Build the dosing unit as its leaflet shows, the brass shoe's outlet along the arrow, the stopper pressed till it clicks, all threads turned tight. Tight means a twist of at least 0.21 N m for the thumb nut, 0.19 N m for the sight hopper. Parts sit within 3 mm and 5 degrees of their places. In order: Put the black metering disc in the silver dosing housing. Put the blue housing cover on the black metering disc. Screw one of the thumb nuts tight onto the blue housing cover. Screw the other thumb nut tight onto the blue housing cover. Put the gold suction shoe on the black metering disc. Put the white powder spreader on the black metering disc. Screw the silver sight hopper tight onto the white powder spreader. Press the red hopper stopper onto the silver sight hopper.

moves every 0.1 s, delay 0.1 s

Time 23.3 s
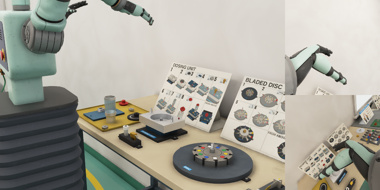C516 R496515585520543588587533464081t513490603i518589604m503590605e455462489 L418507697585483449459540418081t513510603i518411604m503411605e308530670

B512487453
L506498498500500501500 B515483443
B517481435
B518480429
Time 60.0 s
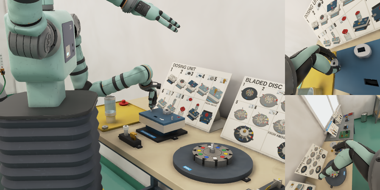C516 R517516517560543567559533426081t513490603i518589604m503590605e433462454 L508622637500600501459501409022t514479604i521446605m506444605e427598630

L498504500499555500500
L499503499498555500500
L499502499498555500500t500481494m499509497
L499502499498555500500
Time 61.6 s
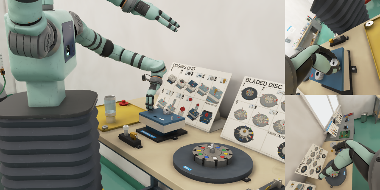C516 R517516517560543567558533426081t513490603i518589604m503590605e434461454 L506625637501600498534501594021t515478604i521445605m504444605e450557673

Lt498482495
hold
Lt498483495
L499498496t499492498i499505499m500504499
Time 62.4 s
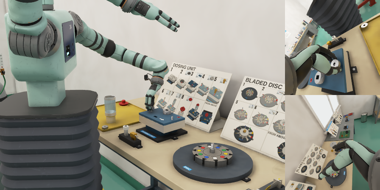C516 R517516518560543567558533426081t513490603i518589604m503590605e434461454 L507625636500600500539500592026t516484605i521446605m504445605e453557672

L502498484t498497499i500496500m500496500
L497498485t497495499i500493500m500495500
L492498487t498492499
L488498491t501489499i499497500m501498500
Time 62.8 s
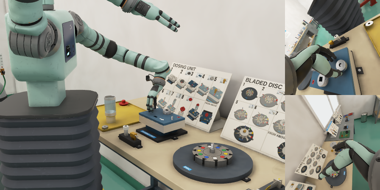C516 R517516518560543567558533426081t513490603i518589604m503590605e433462454 L508625631500600500540500592040t512492604i521440605m504440605e454558670

L485498495t504489500m501499500
L485498501t506491500
L486499507t511492501
L490499512t513498501
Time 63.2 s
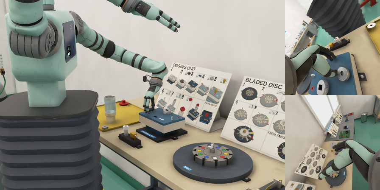C516 R517516517560543567558533426081t513490603i518589604m503590605e433461454 L504625628500600500540500592031t504481603i520437605m505437605e451558672

L496499514t511504501
L501500514t507508502
L507501512t503510502
L511500506t500509501
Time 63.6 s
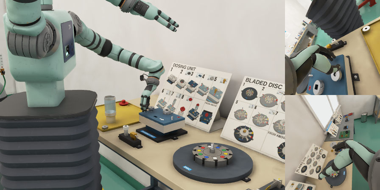C516 R516515517560543567559533426081t513490603i518589604m503590605e434461454 L502625634500600500540500592029t519479604i520437605m505437605e449557673

L512499501t497507501
L511497496t495505500
L508497492t494502500
L505498489t493499500
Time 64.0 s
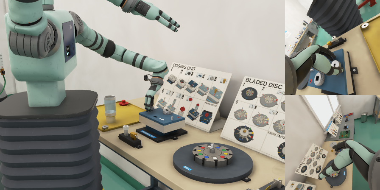C516 R517516518560543567558533426081t513490603i518589604m503590605e434461454 L506625635500600500539501592038t519488605i520437605m505437605e453557672

L501498487
L497498487t495494499
L493498488t497491499
L488498491t500489499
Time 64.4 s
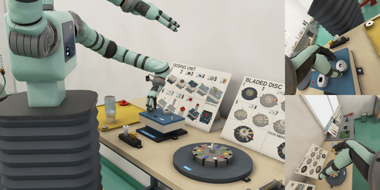C516 R517515518560543567558533426081t513490603i518589604m503590605e433461454 L508625631500600500540500592043t511493605i520437605m505437605e454558670

L485498495t503489499
L485498501t508490500
L486499507500499500500t511493500
L489500512t512498501
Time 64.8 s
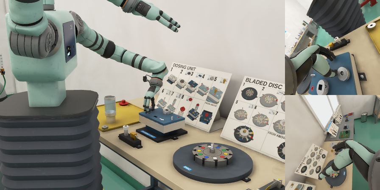C516 R517516517560543567558533426081t513490603i518589604m503590605e433461454 L504625628500600500540500592031t504481603i520437605m505437605e451558672

L495500515t511504502
L501501514t508508502
L507501512t504511502
L510500508t500512502
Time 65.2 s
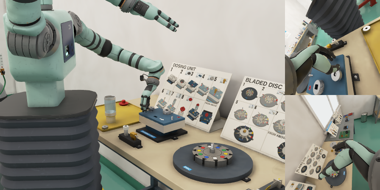C516 R516515517560543567559533426081t513490603i518589604m503590605e434461454 L501625633501600500539500592025t518475603i520437605m505437605e449557674

L512500503t496512501
L511499497t495508501
L509498492t494504500
L505497489t494501500
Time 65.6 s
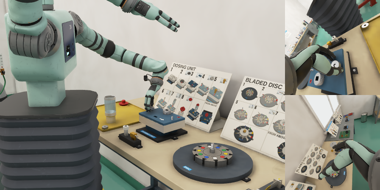C516 R517516518560543567558533426081t513490603i518589604m503590605e434461454 L506626635500600499539501592039t518488605i520437605m505437605e452558672

L501497487t495498500
L497498487t496495500
L492499489t499493500
L488499492t501491499
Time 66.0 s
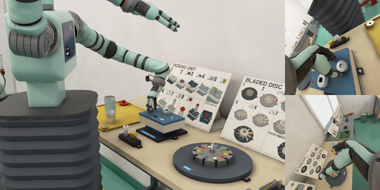C516 R517516518560543567558533426081t513490603i518589604m503590605e433461454 L508625630500600500539500592043t510493605i520437605m505437605e454558670

L486499497t505489499
L486499502t509489500
L486499507t512491500
L488499511t514496501
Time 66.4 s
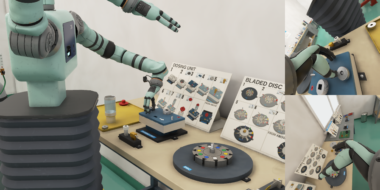C516 R518516517560543567558533426081t513490603i518589604m503590605e433461454 L504625628500600500540500592033t503483603i520437605m505437605e451558672

L493500515t514503502
L500501516t510507502
L507501513t505510502
L511500507t500508501
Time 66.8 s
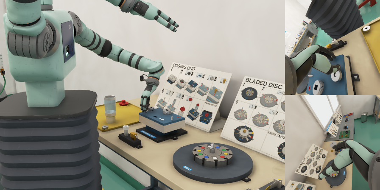C516 R516515517560543567559533426081t513490603i518589604m503590605e433461454 L501625633501600500539500592028t518477604i520437605m505437605e449557673

L512499502t497507501
L511498496t495505500
L508497491t494503500
L504497489t493499500
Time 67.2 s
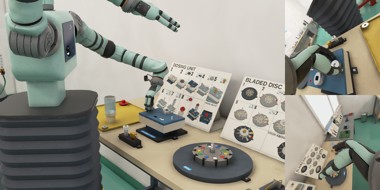C516 R517516518560543567558533426081t513490603i518589604m503590605e434461454 L507626635500600499539501592038t519488605i520437605m505437605e452558671

L501498488t494496500
L497499487t495493499
L492499488t497491499
L488498491t500490499
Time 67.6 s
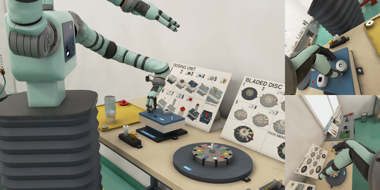C516 R517515518560543567558533426081t513490603i518589604m503590605e433461454 L508626631500600500539500592043t510492605i520437605m505437605e454559670

L486498496t504489499
L485498501t508490500
L485499506t511492500
L489500511t512498501
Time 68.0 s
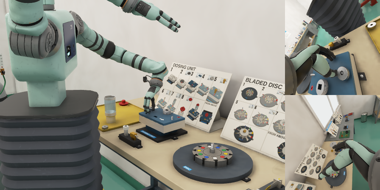C516 R517516517560543567558533426081t513490603i518589604m503590605e433461454 L504625628500600500540500592031t504481603i520437605m505437605e451558672

L494501515t511504502
L501501515t508508502
L507501513t505511502
L511500508t500512502
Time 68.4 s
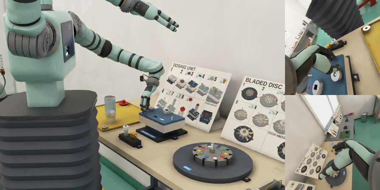C516 R516515517560543567559533426081t513490603i518589604m503590605e434461454 L501625633501600500539500592025t518475603i520437605m505437605e449557673

L512499503t497511502
L509498499t495507501
Lt494504500
Lt494501500
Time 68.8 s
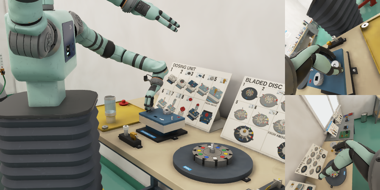C516 R517516518560543567558533426081t513490603i518589604m503590605e434461454 L506626635500600499539501592038t518488605i520437605m505437605e452558672

hold
Lt496498499
Lt498497499
Lt498496499
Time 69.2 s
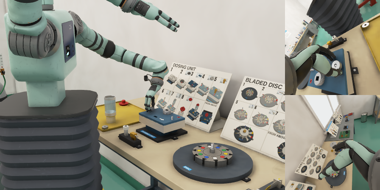C516 R517515517560543567559533426081t513490603i518589604m503590605e433461454 L506626635500600500539500592040t513490605i520437605m505437605e452558672

Lt499496500
L500498498t500495500
L503498495
L505498491t500495500
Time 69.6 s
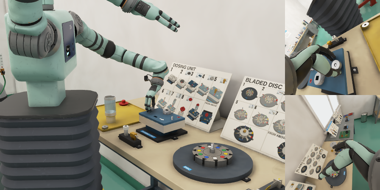C516 R517516518560543567558533426081t513490603i518589604m503590605e434461454 L506626635500600500539500592038t511488605i520437605m505437605e452558671

L503498488
L499498486t500493499
L494498486t501491499
L490498489t503490499
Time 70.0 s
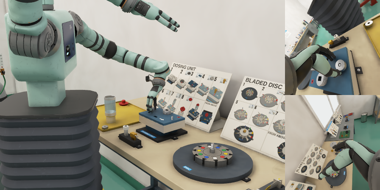C516 R517516518560543567558533426081t513490603i518589604m503590605e433461454 L508626631500600500539500592040t510489605i520437605m505437605e454559670

L487498494
L485499499t508492500
L485499504t510495500
L488500510t510500501
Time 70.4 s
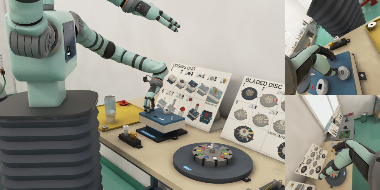C516 R517516517560543567558533426081t513490603i518589604m503590605e433461454 L504626628500600500540500592029t507479603i520437605m505437605e451559671

L494501513t508505501
L500500514t505508501
L505499512t501508501
L509499509t498510501
